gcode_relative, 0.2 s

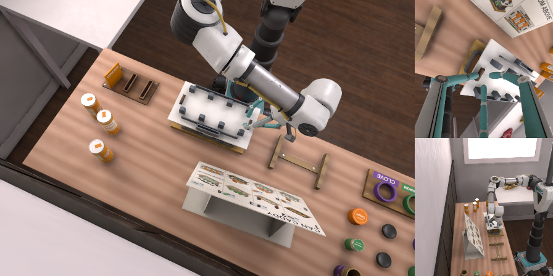R 468 -47 137, -8 -43 -90, -16 -88 44, 28, tips 0 -21 200, 18 10 200, -17 10 200. Base. Camera 870 -183 991, -35 1 -94, -18 98 7

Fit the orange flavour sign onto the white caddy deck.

G91 G1 X0.0 Y-1.3 Z11.7 A0.0 B0.0 C0.0 S43.0
M100 (thumb) 0.0 -8.9 -0.4
M100 (index) 8.1 4.3 0.2
M100 (middle) -7.7 4.6 0.0
